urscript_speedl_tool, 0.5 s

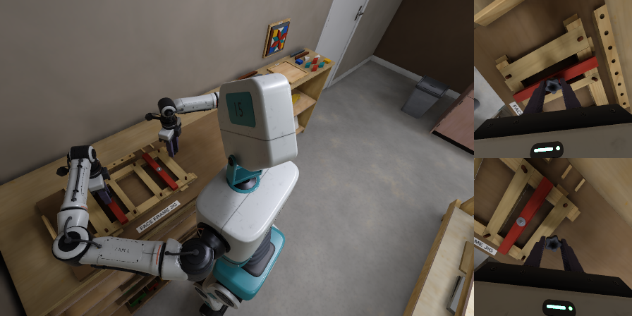R -211 878 767, 1 100 0, 26 -1 97, 40. L -439 898 513, 0 100 0, -45 0 89, 38. Base. Camera 984, 8 76 65, 99 -11 0

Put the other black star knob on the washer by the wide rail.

speedl(in_tool([0.063, -0.174, 0.010, 0.00, 0.01, -0.46]), a=5) # right
rq_move(255) # right
speedl(in_tool([0.000, 0.000, 0.000, 0.00, 0.00, 0.00]), a=5) # left
rq_move(199) # left
set_base([0.000, 0.000, 0.000])
